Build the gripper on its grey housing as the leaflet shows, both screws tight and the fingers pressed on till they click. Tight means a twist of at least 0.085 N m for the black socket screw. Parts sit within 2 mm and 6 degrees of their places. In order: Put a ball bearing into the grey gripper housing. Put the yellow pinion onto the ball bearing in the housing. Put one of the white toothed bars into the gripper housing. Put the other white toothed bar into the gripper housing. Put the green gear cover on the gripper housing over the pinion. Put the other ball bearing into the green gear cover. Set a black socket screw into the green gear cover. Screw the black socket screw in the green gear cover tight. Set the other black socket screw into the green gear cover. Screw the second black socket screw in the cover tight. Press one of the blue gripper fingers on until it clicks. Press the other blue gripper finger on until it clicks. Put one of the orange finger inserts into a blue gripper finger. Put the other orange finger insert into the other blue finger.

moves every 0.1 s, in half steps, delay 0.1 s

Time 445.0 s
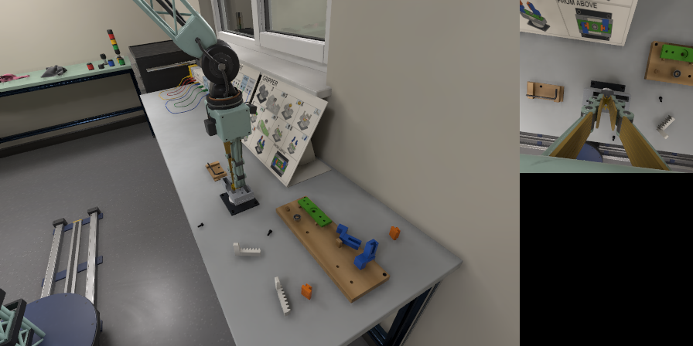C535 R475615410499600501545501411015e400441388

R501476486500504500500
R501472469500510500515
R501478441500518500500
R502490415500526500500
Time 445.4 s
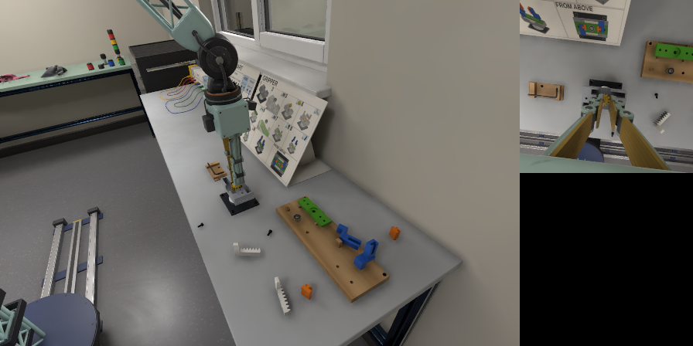C535 R475610406500600501540501409015e398437384

R504500398500530500500
R503502394498532500500
R502500396498532502500
R502500396498532502500
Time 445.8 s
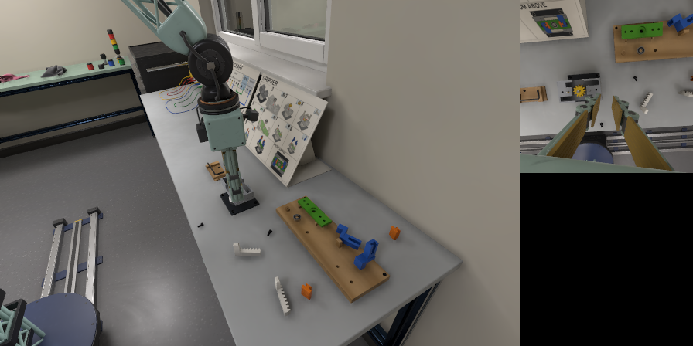C535 R475610384501600501519501402030e400435370

R505500395498530502500
R504504400496528499500
R502512416496524499500
R501520439496520501500
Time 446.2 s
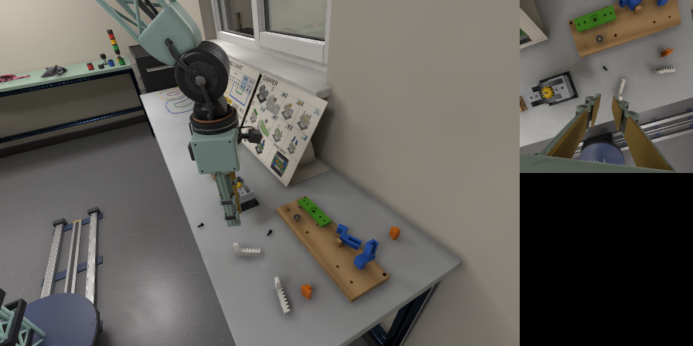C535 R476610363501600501497501400030e401435357

R501528467
R500528490
R500522500498500500500
R500510502
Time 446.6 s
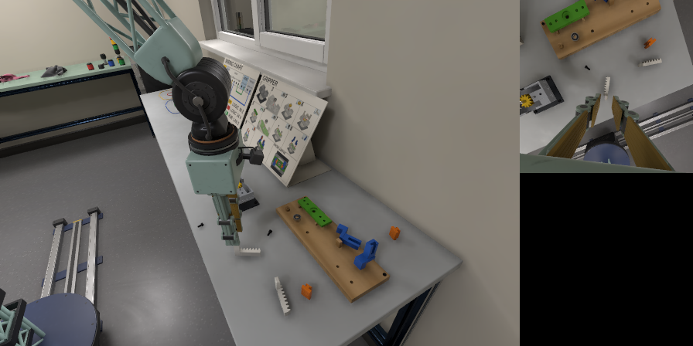C535 R476616357500600500491500400030e403439355

R500502500
hold
hold
R500506502498500500490
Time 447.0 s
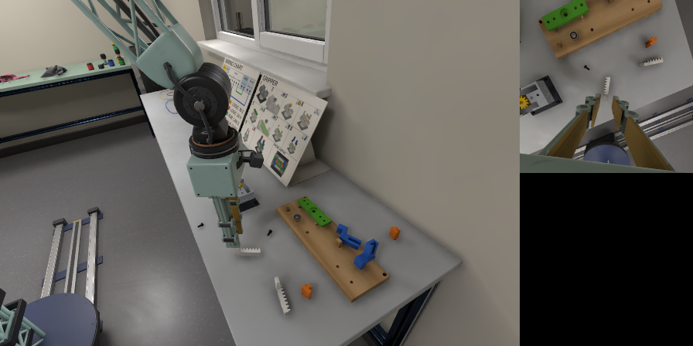C535 R476616357500600500490500400030e403439355

R500514502
R500522500
R500526498
R500526500500500498500
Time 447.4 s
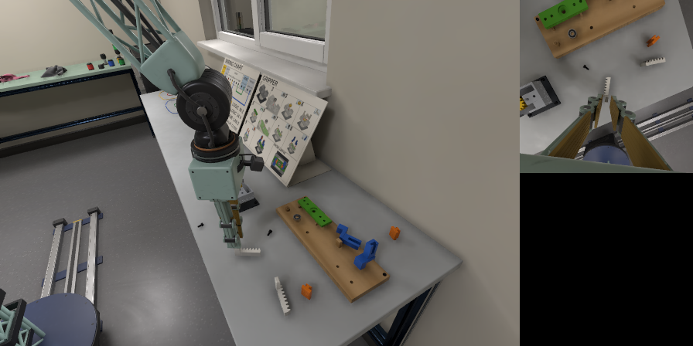C535 R476620357500600499490499400020e405442355

R500524500
R500518500
R500514500
R500510500
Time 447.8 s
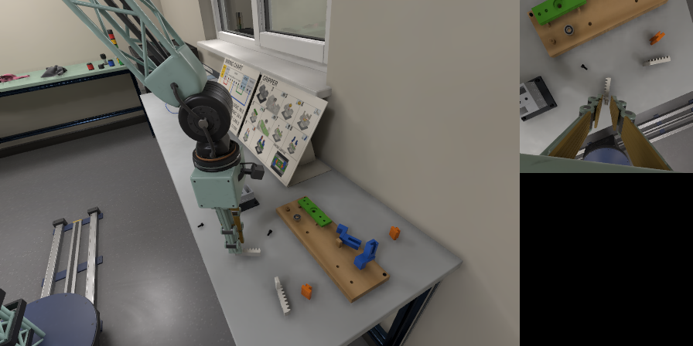C535 R476625357501600499490499400020e407444355

R500506500
R500504500
hold
R500500500500500500480
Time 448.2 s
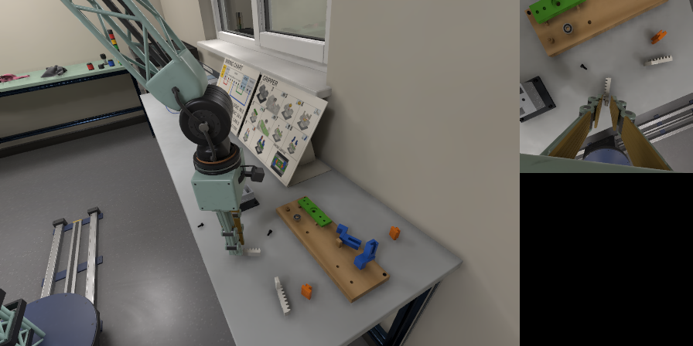C535 R476625357501600499490499400020e407445355

hold
hold
hold
hold
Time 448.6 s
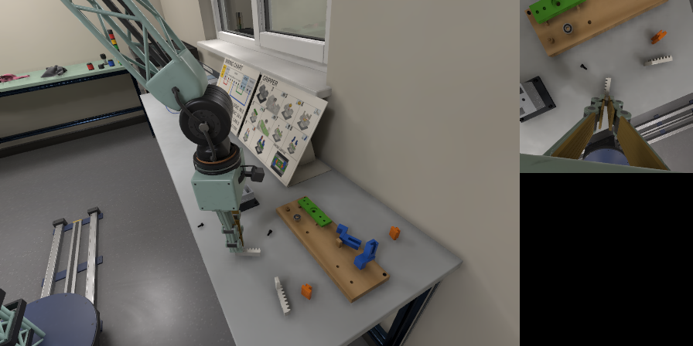C535 R476625357501600499490499400006e407445355

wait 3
R498494500
R498484500
R500464500
R502444500
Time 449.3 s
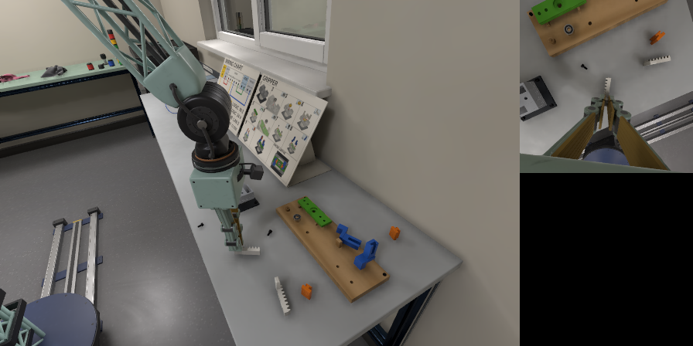C535 R476622357501600499490500400006e405442355

R500422500
R500410502500496502500
R501418513500484502500
R505440524500470502500
